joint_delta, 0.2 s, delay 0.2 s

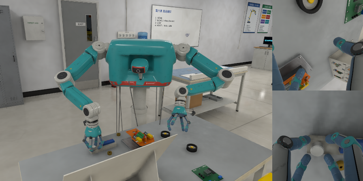R joints 46 43 -66 84 63 -73 -33, 450 -256 882, 0 0 -100, 14 99 0, 39, tips 0 -26 123, 27 0 124, 0 26 123, -28 0 123. L joints 42 55 -77 126 17 -68 -32, 399 200 965, 56 -14 -82, 49 85 19, 77, tips 0 45 124, 96 0 109, 0 -45 123, -96 0 109. Torso joints 621. Base. Camera 1396 -61 1498, -95 2 -30, 2 100 2

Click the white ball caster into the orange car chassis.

R500502500504501497502491t500507500i489500500m500492501r509500500 L500500500500500500500501t500500500i500500500m500500500r500500500 B500500500
